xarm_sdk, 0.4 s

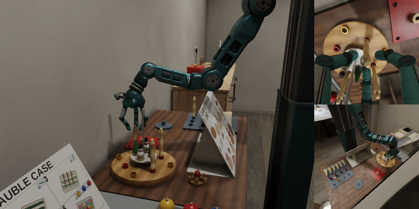R 564 91 168, -2 1 -100, -83 -55 1, 38, tips 0 -27 152, 24 14 152, -24 14 152. Base. Camera 341 1203 612, 11 -95 -29, -99 -11 -1
arm.set_servo_cartesian([564.0, 91.3, 168.1, 179.5, 0.8, -56.3])
arm.set_gripper_position(219)
arm.move_thumb(0.0, -27.3, 152.0)
arm.move_index(23.6, 13.6, 152.1)
arm.move_middle(-23.7, 13.7, 152.2)
base.move(0.0, 0.0, 0.0)

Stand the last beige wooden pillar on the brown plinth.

arm.set_servo_cartesian([558.8, 47.6, 223.3, 178.3, 0.8, -59.8])
arm.set_gripper_position(220)
arm.move_thumb(0.0, -27.4, 152.0)
arm.move_index(23.6, 13.8, 152.1)
arm.move_middle(-24.1, 14.2, 152.2)
